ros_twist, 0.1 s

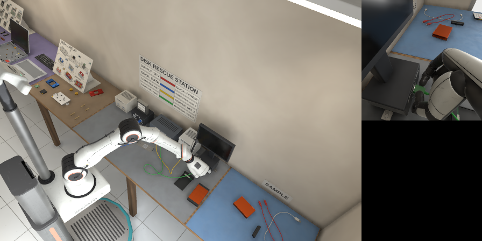R 757 -337 38, 47 14 -87, 7 -99 -12, 6, tips 25 44 156, 27 79 157, 9 64 89, -14 62 79, -32 60 72. Base. Camera -142 -819 1550, 52 43 -73, 72 -69 11

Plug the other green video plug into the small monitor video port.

twist: {linear: {x: 0.013, y: 0.000, z: 0.001}, angular: {x: 0.00, y: 0.00, z: 0.00}}
gripper: {position: 0.000}
thumb: {thumb_x: -0.040, thumb_y: -0.170, thumb_z: 0.080}
index: {index_x: -0.020, index_y: 0.120, index_z: 0.080}
middle: {middle_x: 0.000, middle_y: 0.000, middle_z: 0.000}
ring: {ring_x: 0.000, ring_y: 0.000, ring_z: 0.000}
little: {little_x: 0.000, little_y: 0.000, little_z: 0.000}
cmd_vel: {linear: {x: 0.000, y: 0.000}, angular: {z: 0.00}}
